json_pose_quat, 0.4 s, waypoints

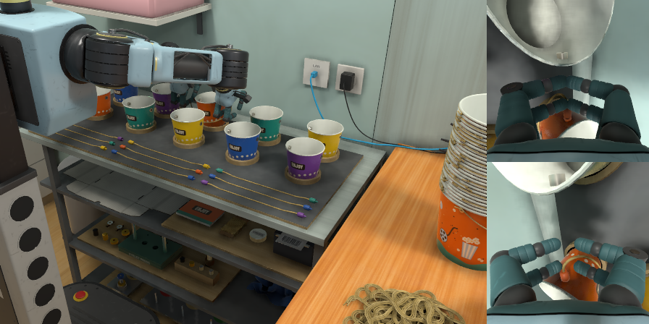R 651 -160 71, 50 9 -86, -87 7 -50, 15, tips 19 -16 109, 19 16 109, -19 16 109, -19 -16 109. L 652 19 79, 53 8 -84, 85 -6 53, 0, tips 19 4 110, 19 -7 111, -19 -6 110, -19 6 110. Base. Camera -575 -930 707, 75 44 -50, 52 -86 1
{"right": {"position": [0.651, -0.160, 0.071], "rotation": [0.220, -0.667, 0.697, -0.145], "gripper": 0.015, "thumb": [0.019, -0.016, 0.109], "index": [0.019, 0.016, 0.109], "middle": [-0.019, 0.016, 0.109], "ring": [-0.019, -0.016, 0.109]}, "left": {"position": [0.652, 0.019, 0.079], "rotation": [0.160, 0.691, 0.667, 0.228], "gripper": 0.000, "thumb": [0.019, 0.004, 0.110], "index": [0.019, -0.007, 0.111], "middle": [-0.019, -0.006, 0.110], "ring": [-0.019, 0.006, 0.110]}, "base": [0.000, 0.000, 0.000]}

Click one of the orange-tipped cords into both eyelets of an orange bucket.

{"right": {"position": [0.652, -0.160, 0.071], "rotation": [0.216, -0.670, 0.694, -0.149]}, "left": {"position": [0.653, 0.021, 0.078], "thumb": [0.019, 0.000, 0.107], "index": [0.019, 0.000, 0.106], "middle": [-0.019, -0.001, 0.106], "ring": [-0.019, 0.001, 0.106]}}
